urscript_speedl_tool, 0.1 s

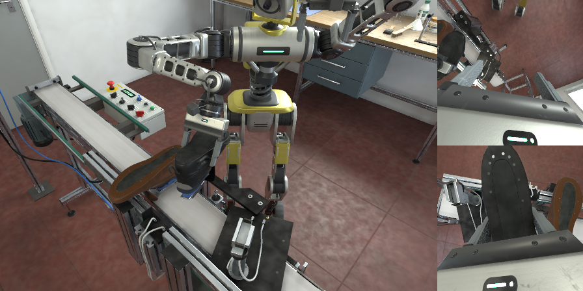R -53 564 608, -24 85 -48, -93 -6 36, 79. L 280 294 795, 0 100 0, 100 0 2, 110. Camera 842, 0 65 76, 100 -1 0

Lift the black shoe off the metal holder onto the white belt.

speedl(in_tool([-0.134, 0.013, 0.187, -0.01, 0.02, 0.03]), a=5) # right
rq_move(95) # right
speedl(in_tool([0.000, 0.000, 0.000, 0.00, 0.00, 0.00]), a=5) # left
rq_move(0) # left
